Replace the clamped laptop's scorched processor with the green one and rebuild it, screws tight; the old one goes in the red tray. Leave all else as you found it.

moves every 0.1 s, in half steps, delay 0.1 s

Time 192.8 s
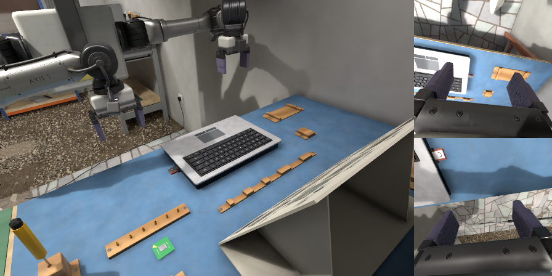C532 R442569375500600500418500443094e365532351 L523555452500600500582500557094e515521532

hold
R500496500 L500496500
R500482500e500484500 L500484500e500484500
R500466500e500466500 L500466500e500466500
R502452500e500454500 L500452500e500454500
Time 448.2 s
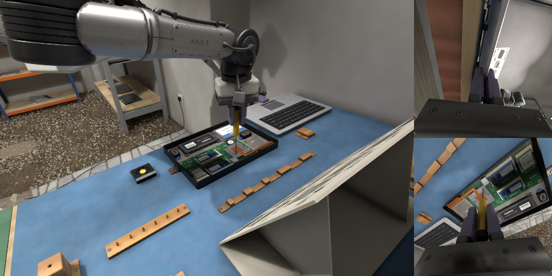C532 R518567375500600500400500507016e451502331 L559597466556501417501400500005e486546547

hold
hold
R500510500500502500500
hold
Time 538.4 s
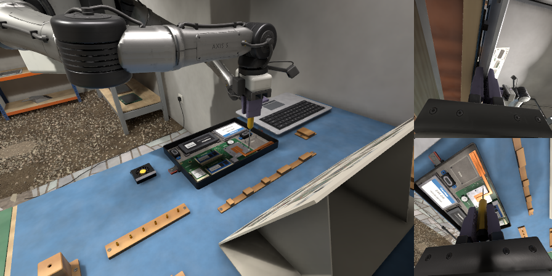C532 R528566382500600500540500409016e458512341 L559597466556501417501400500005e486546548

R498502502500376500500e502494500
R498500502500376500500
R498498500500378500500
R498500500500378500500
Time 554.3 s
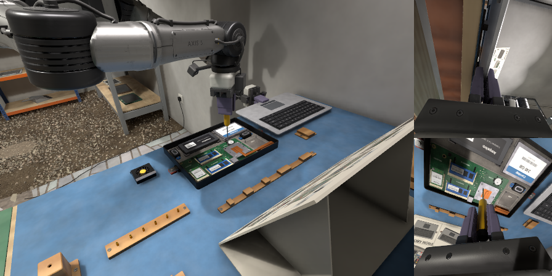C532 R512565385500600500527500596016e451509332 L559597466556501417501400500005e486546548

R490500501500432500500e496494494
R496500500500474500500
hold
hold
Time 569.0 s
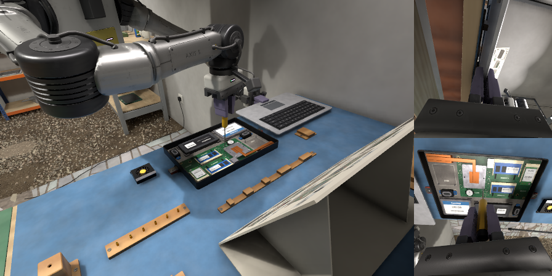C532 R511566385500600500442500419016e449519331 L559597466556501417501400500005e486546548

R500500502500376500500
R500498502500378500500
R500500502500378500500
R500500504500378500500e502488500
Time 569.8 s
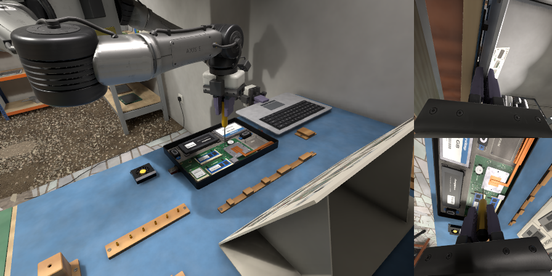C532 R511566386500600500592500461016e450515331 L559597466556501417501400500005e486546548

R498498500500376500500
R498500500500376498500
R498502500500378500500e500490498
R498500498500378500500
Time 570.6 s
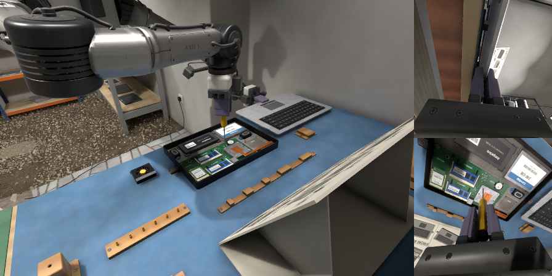C532 R510566385500600500518500598016e450512331 L559597466556501417501400500005e486546548

R500512500500480500500
R500510500500546500500
R500506502500596500500
R500506502500620500500e500510502
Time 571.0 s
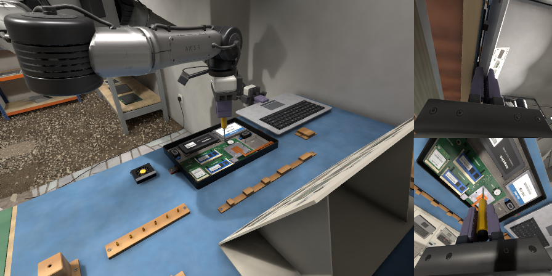C532 R510567385500600500499500600016e450511331 L559597466556501417501400500005e486546548

R500506502500624500500
R502506500500624500500
R502506500500624500500e500510502
R502506500500626500500
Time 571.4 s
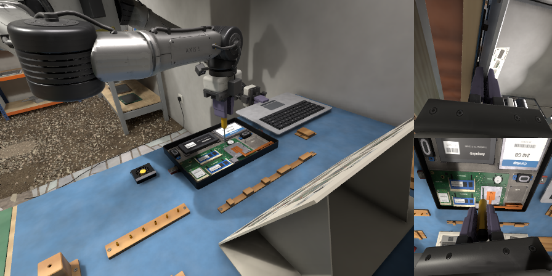C532 R510567386500600500576500565016e450513331 L559597466556501417501400500005e486546548

R502506500498626500500
R502506500498626500500e500510502
R500506500498624500500
R500506498500624498500
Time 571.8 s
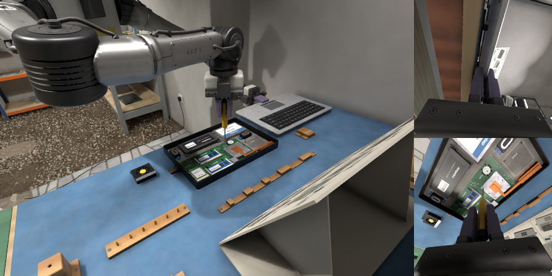C532 R511567386500600500598500481016e450515331 L559597466556501417501400500005e486546548

R500506498500626500500
R500506498500626500500e498510500
R500506498500626500500
R500506498500624500500
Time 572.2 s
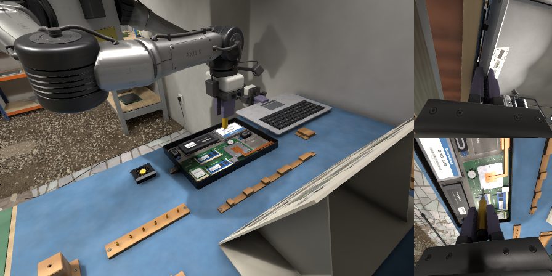C532 R511567386500600500547500412016e450517331 L559597466556501417501400500005e486546548

R500506498500624500500
R498506498500626500500e498514502
R498506498500626500500
R498506498500626500500
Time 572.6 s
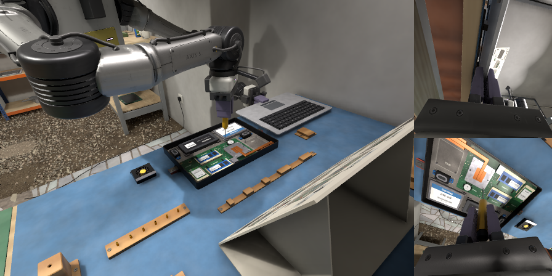C532 R511567385500600500461500408016e449520332 L559597466556501417501400500005e486546548

R498506500500624500500e496512500
R498506500500624500500
R498506500500618500500
R498506500500576500500
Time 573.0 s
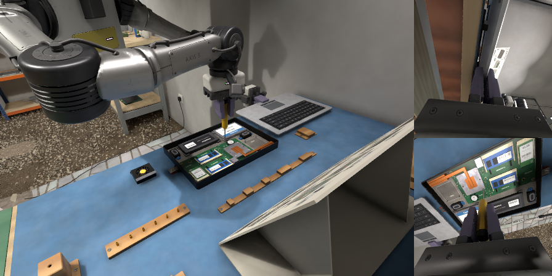C532 R511567385500600500404500473016e449522332 L559597466556501417501400500005e486546548

R498506500500530500500
hold
hold
R500498500
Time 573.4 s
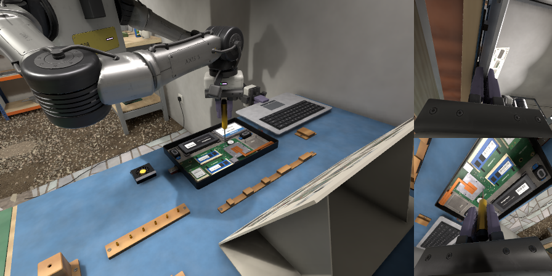C532 R511567385500600500400500506016e448524332 L559597466556501417501400500005e486546548

R500494500500494500500
R500492500500452500500
R502496500500406500500e502482496
R502498500500382500500
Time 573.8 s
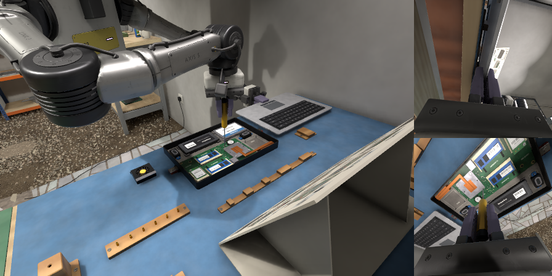C532 R510566385500600500401500483016e449523332 L559597466556501417501400500005e486546548

R502498500500378500500
R502500502500378500500
R502500504500378500500e504484500
R502500504500376500500
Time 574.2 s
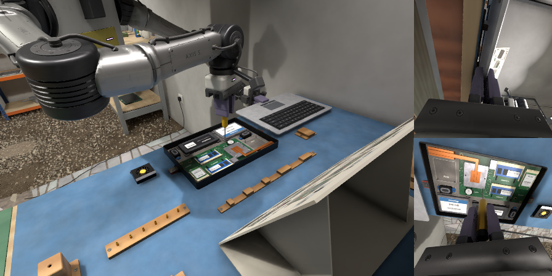C532 R511566385500600500451500413016e449520332 L559597466556501417501400500005e486546548

R502498502500376500500
R500500502500378500500
R498500502500378500500e502486498
R498500502500378500500
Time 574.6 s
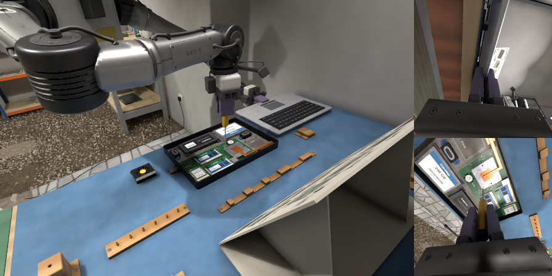C532 R511566386500600500537500407016e450518332 L559597466556501417501400500005e486546548

R498500502500376500500
R498500502500376500500
R498500500498376500500e502488500
R498500500498378500500
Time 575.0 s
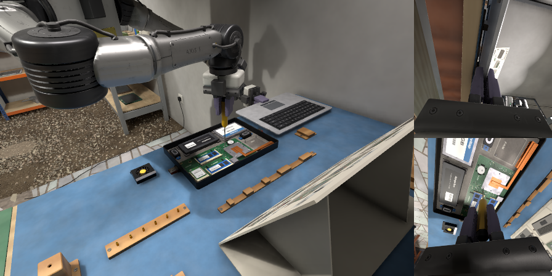C532 R511566386500600500596500472016e450516331 L559597466556501417501400500005e486546548

R498500500500378500500
R498500500500378500500e500490498
R498498498500378500500
R500498498500376500500
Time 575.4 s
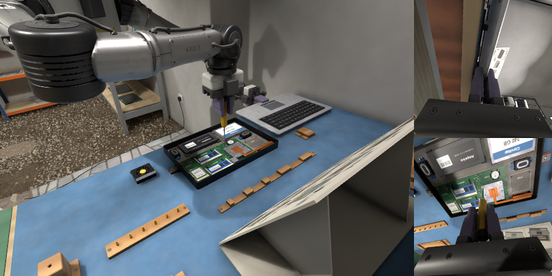C532 R510566386500600499583500556016e450513331 L559597466556501417501400500005e486546548

R500500498500376500500e500492498
R500500498500378500500
R500500496500386500500
R500506498500426500500
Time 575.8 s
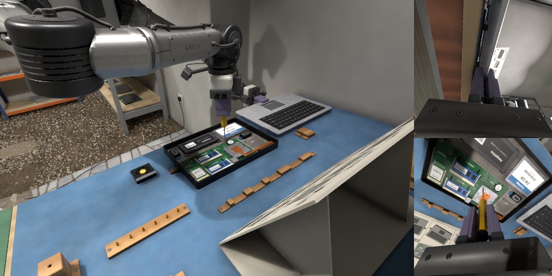C532 R510566386500600500508500600016e450512331 L559597466556501417501400500005e486546548

R500512500500480500500
R500512502500544500500e502500502
R500506502500594500500
R500506502500620500500
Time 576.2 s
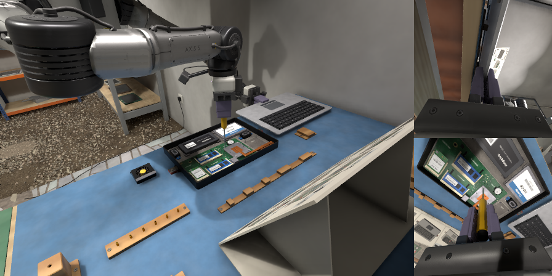C532 R510567385500600500509500600016e450512331 L559597466556501417501400500005e486546548

R500506502500624498500
R502506500500624498500
R502506500500626500500e500510502
R502506500500626500500
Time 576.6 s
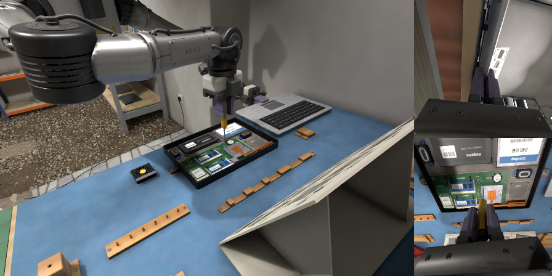C532 R510567386500600500583500556016e450514331 L559597466556501417501400500005e486546548

R502506500500626500500
R502506500500626500500e500510502
R502506500500624500500
R500506500498624500500
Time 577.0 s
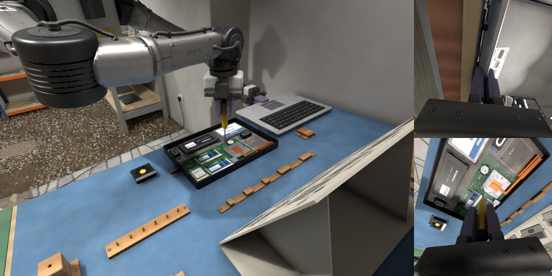C532 R511567386500600500596500470016e450516331 L559597466556501417501400500005e486546548

R500506498498626500500
R500506498500626500500e498508500
R500506498500626500500
R500506498500626500500
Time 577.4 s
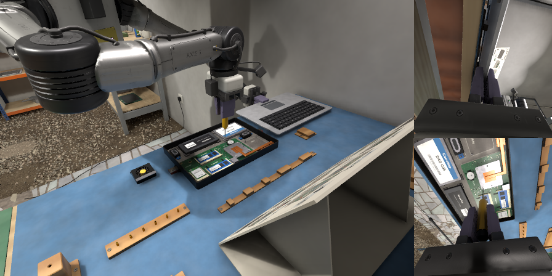C532 R511567386500600500537500407016e450518332 L559597466556501417501400500005e486546548

R498506498500624500500
R498506498500624500500
R498506498500626500500e498514502
R498506498500626500500
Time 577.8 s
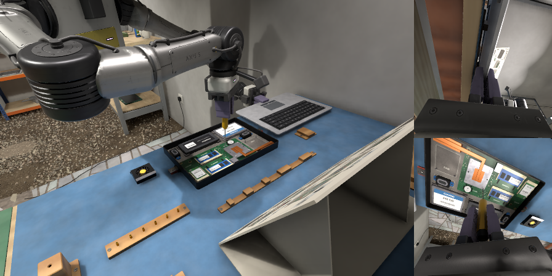C532 R511567385500600500451500413016e449521332 L559597466556501417501400500005e486546548

R498506500500624500500
R498506500500624500500e496516502
R498506500500616500500
R498506500500576500500
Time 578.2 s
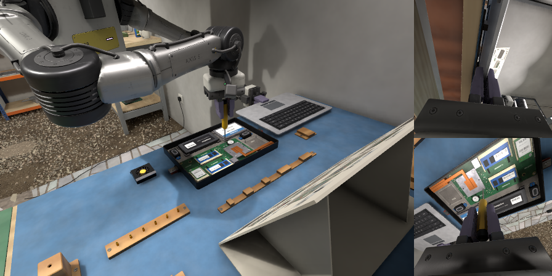C532 R511567385500600500401500483016e449523332 L559597466556501417501400500005e486546548

R498506500500532500500
hold
hold
R500498500
R500494500500492500500
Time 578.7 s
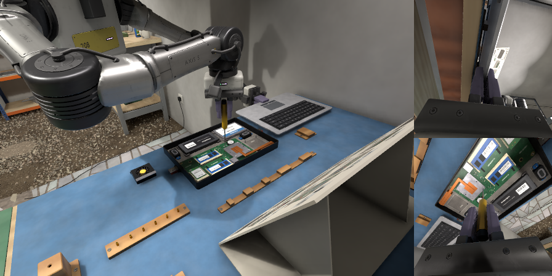C532 R511567385500600500400500506016e448525332 L559597466556501417501400500005e486546548

R500492500500450500500
R502496500500406500500e504482498
R502498502500382500500
R504498502500378500500
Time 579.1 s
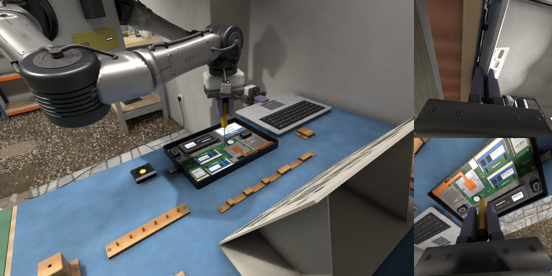C532 R511566385500600500404500472016e448523332 L559597466556501417501400500005e486546548

R502500502500378500500
R502500502500378500500e504482498
R500500502500378500500
R500500502500376500500
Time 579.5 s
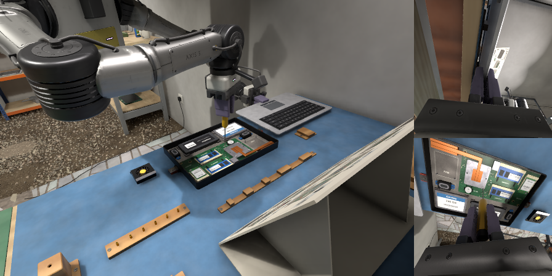C532 R511566385500600500461500408016e449520332 L559597466556501417501400500005e486546548

R500500502500376500500
R500500502500378500500
R500500502500378500500e504482500
R498500502500378500500
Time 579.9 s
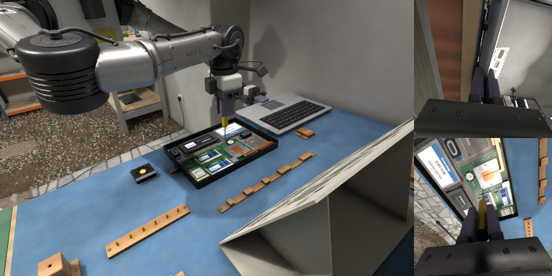C532 R511566386500600500548500412016e450518332 L559597466556501417501400500005e486546548

R498498500500376500500
R498500502500376500500
R498500500500378500500
R498500500500378500500e500488498
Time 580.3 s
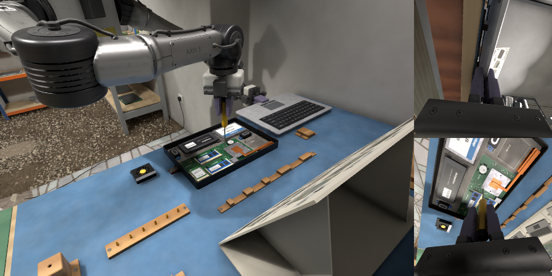C532 R511566386500600500600500493016e450515331 L559597466556501417501400500005e486546548

R498500498500376500500
R498498498500376498500
R498500498500378498500
R500500498500378500500e500490498
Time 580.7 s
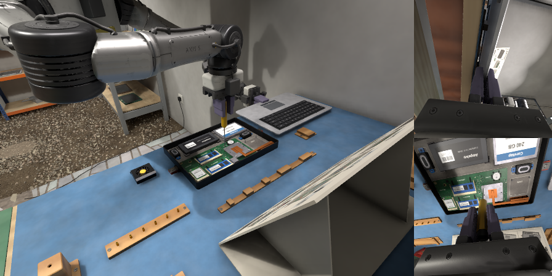C532 R510566386500600500575500566016e450514331 L559597466556501417501400500005e486546548

R500500498500378500500
R500500498500384500500
R500506498500426500500
R500512500500480500500
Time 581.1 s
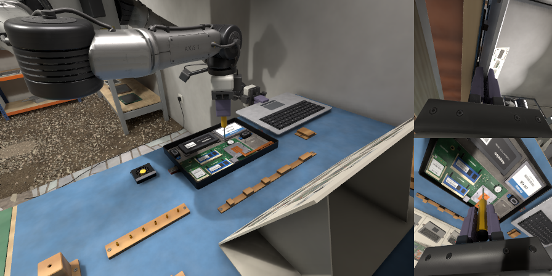C532 R510566385500600500498500600016e450512330 L559597466556501417501400500005e486546548

R500510502500546500500e502502502
R500506502500594500500e502502502
R500506502500618500500
R500506502500624498500
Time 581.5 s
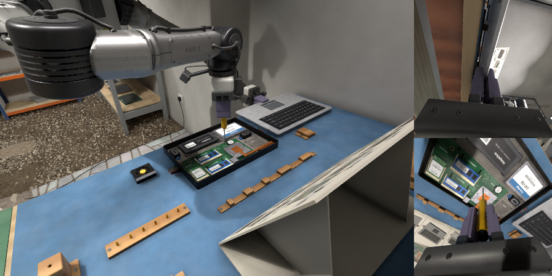C532 R510567385500600500519500598016e450512331 L559597466556500417500400500005e486546548

R502506502500626500500
R502506500500626500500e500510502
R502506500500626500500
R502506500500624498500
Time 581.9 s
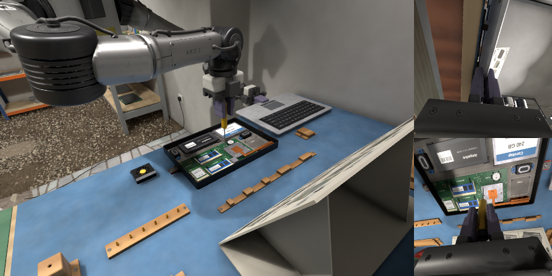C532 R510567386499600500589500547016e450515331 L559597466556501417501400500005e486546548

R502506500498624500500
R502506500500626500500e500508502
R500506498500626500500
R500506498500626500500
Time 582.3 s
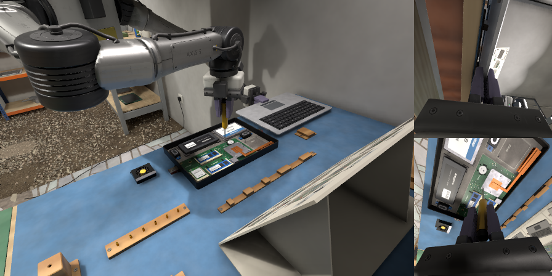C532 R511567386500600500592500460016e450517332 L559597466556501417501400500005e486546548

R500506498500626500500
R500506498500624500500
R500506498500624500500e498508500
R500506498500626500500
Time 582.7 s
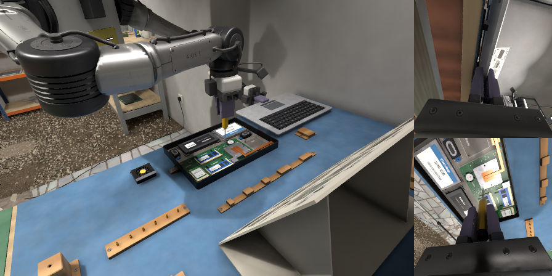C532 R511567385500600500526500404016e449520332 L559597466556501417501400500005e486546548

R498506498500626500500
R498506500500626500500
R498506500500624500500
R498506500500624500500e498514502
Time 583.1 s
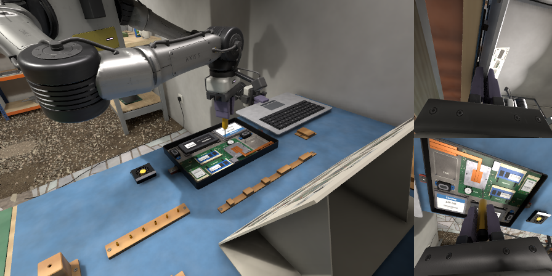C532 R511567385500600500432500426016e449523332 L559597466556501417501400500005e486546548

R498506500500626500500
R498506500500618500500
R498506500500576500500
hold
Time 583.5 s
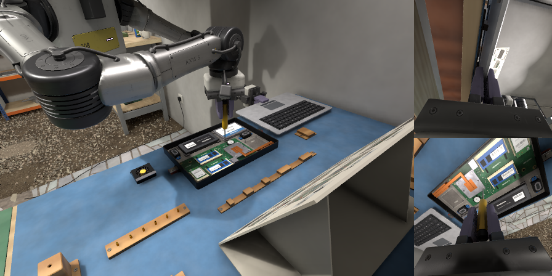C532 R511567385500600500400500494016e448525332 L559597466556501417501400500005e486547548

hold
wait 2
R498500500
R500494500500494500500
R500492500500452500500
